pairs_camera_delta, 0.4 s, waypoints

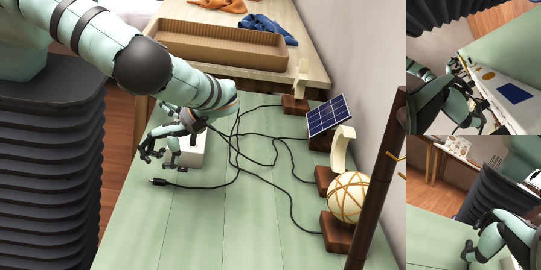R -99 68 1117, -23 96 18, -91 -27 31, 15, tips 14 20 90, 14 59 91, 5 36 62. L -40 -53 1361, 81 59 -2, 30 -38 88, 16, tips 14 -20 91, 14 -59 91, 6 -37 62. Camera 605, 12 -90 -43

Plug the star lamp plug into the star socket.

R: position x=+20 y=-2 z=+5 rotation rx=-3.7 ry=+24.9 rz=+12.2 grip=+1 thumb thumb_x=-1 thumb_y=+0 thumb_z=+0 index index_x=+0 index_y=+0 index_z=+0 middle middle_x=+0 middle_y=+0 middle_z=+0 | L: position x=+0 y=+0 z=+0 grip=+1 thumb thumb_x=+0 thumb_y=+0 thumb_z=+0 index index_x=-1 index_y=+0 index_z=+1 middle middle_x=+0 middle_y=+0 middle_z=+0
